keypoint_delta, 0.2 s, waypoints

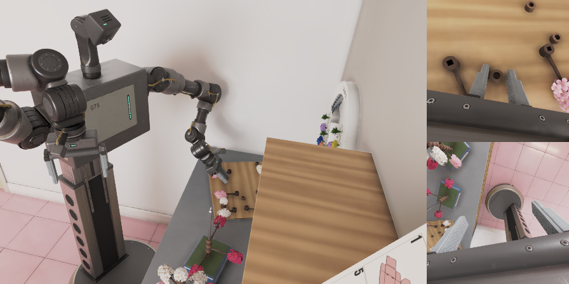R -317 547 665, 0 100 0, -96 0 -28, 110. L 113 1060 1301, 66 74 -14, -21 0 -98, 30. Base. Camera 1086, 2 54 84, 100 -5 0

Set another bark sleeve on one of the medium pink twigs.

R500500500 L499500501503500511498500488 B500500500
